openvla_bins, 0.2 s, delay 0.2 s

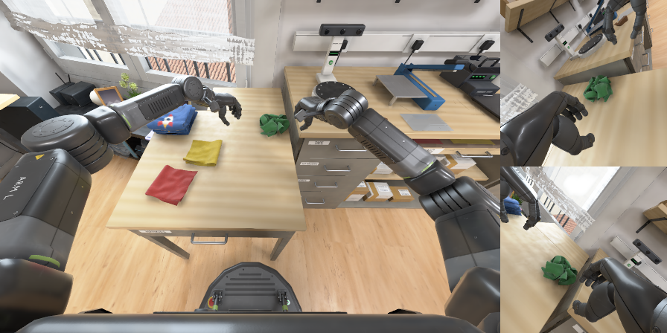R 185 -167 630, -6 34 94, -21 -93 32, 36, tips 15 21 124, 21 72 125, 4 73 125, -13 73 122, -28 75 109. L -72 -192 691, 14 50 86, -73 63 -25, 35, tips 15 -22 124, 21 -72 126, 4 -72 125, -12 -73 122, -28 -74 110. Base. Head 0 49. Camera 1338, 0 -60 -80

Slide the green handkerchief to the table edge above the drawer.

128 128 128 128 128 128 95 128 128 128 128 128 128 128 128 128 128 128 128 128 128 128 128 127 128 128 128 128 93 128 128 128 128 128 128 128 128 128 128 128 128 128 128 128 128 128 128 128 128
